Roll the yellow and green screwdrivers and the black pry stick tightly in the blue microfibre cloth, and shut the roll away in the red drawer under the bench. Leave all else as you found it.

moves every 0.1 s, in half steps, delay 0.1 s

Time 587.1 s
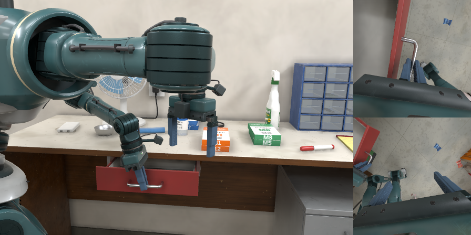C513 R511564429500600500574500433110e504507355 L476614479526597498488501401010e407546531

L490502434479498504500
L492502445481498502500
L491500455483500502509
L494500472
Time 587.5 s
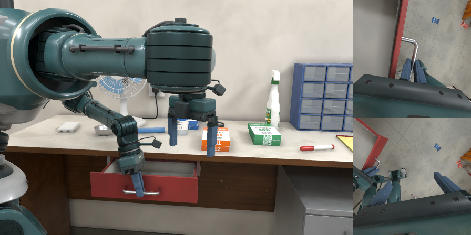C513 R511564429500600500574500433110e504507355 L474614466524596483488485402012e407550528

hold
hold
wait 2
L494480501
L488454508
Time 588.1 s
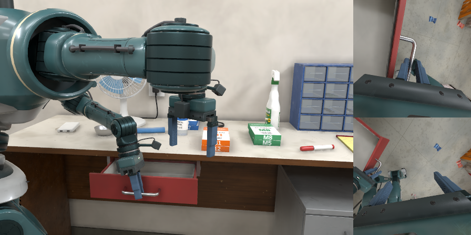C513 R511564429500600500574500433110e504507355 L474614464524595481489483402019e407551527

L482424515
L477406522500500500540e493456541
L477404540502498500540e487448548
L478412561503498503540
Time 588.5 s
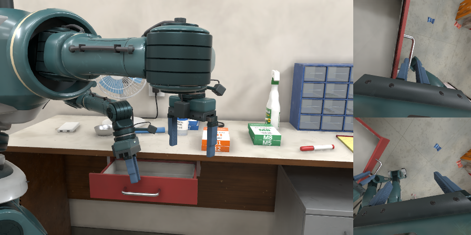C513 R511564429500600500574500433110e504507355 L470599467524595480488482402022e405545533

L485436587505496505535
L493462607507494508500
L499480618508492508500
L500488621508492508500
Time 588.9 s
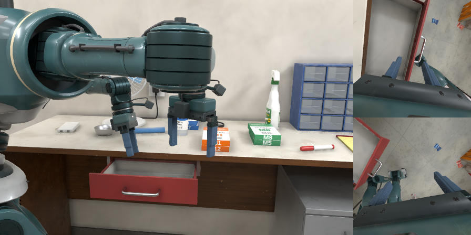C513 R511564429500600500574500433110e504507355 L466586481522596483491485402054e399535544

L500492623506492510500
L500492623506490510500
L498492620508490508500
L498490620508492508500
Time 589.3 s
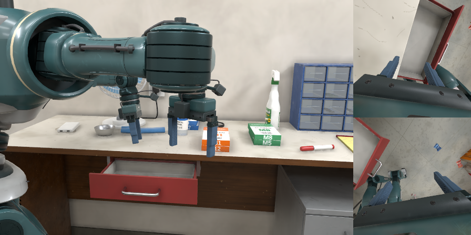C513 R511564429500600500574500433110e504507355 L466583511516598490499490401066e390530551

L500490621506492510500e487472513
L500492621506492510500e492472510
L500492621508490508500
L501490619508490508500
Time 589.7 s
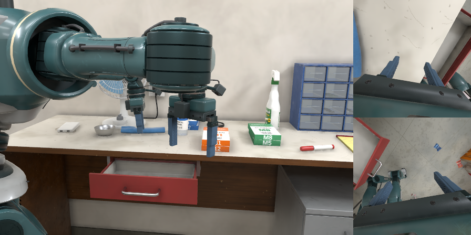C513 R511564429500600500574500433110e504507355 L466581534510599495505494400066e386524554

L499492618506490510500
L499492616506492510500
L499494606507492508500
L501498588507494506500
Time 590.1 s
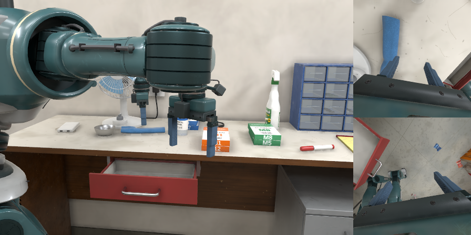C513 R511564429500600500574500433110e504507355 L465579563503600500513500401066e389521554

L502510556505496505500
L500520527
L500518510
hold
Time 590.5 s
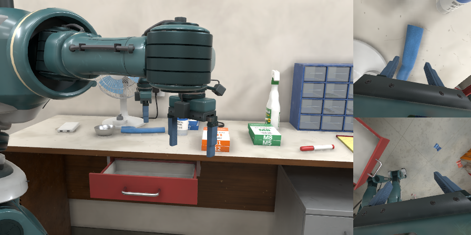C513 R511564429500600500574500433110e504507355 L465580576499600503517503401066e394520551

hold
hold
L499520504498498500497
L499540506496500499500
